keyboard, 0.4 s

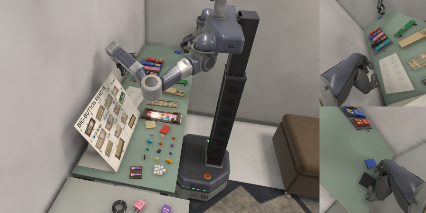R 263 889 1905, -3 100 6, -100 -2 -8, 29, tips 16 16 107, 16 78 108, 6 44 74, -10 40 66, -21 39 60. L -183 711 1164, 0 100 0, -13 0 -99, 8, tips 17 -31 106, 18 -63 108, 6 -43 74, -10 -41 66, -22 -39 59. Base. Camera 915, 2 63 77, 100 -3 0

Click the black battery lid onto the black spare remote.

R> d2 f15 s2 e1 x1
